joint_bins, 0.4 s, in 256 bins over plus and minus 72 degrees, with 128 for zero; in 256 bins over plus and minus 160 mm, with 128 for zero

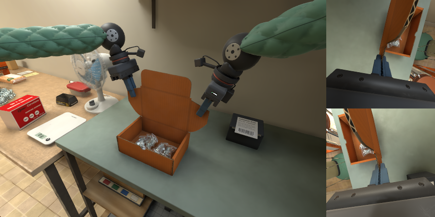R joints 92 29 -121 99 96 -41 -26, 753 -10 175, 1 34 -94, 100 1 1, 2. L joints 42 49 -53 102 75 -79 -48, 750 258 175, 2 -34 -94, -100 -2 -1, 2. Torso joints 901. Base. Camera 307 -101 452, 76 39 -52, 47 -88 3

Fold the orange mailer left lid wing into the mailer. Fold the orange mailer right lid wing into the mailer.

130 128 124 133 115 133 158 0 125 130 130 133 122 132 148 0 128 128 128 128
